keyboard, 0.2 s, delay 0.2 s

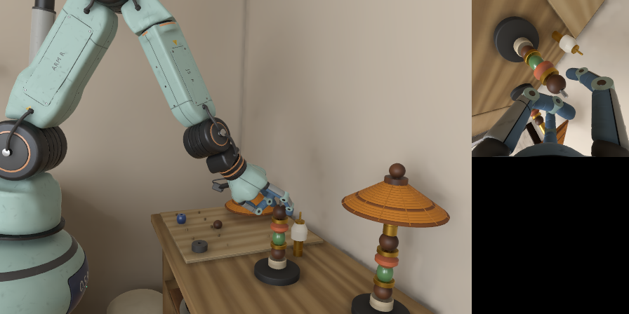R 100 282 810, 62 72 32, 63 -70 34, 53, tips 0 28 102, 33 18 148, -33 19 148. Base. Camera 1265, 1 19 98, 100 -3 0

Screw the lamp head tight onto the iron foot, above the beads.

> a16 r16 s7 k1 x2 thumb 0 -48 26 index 9 5 0 middle -9 5 0
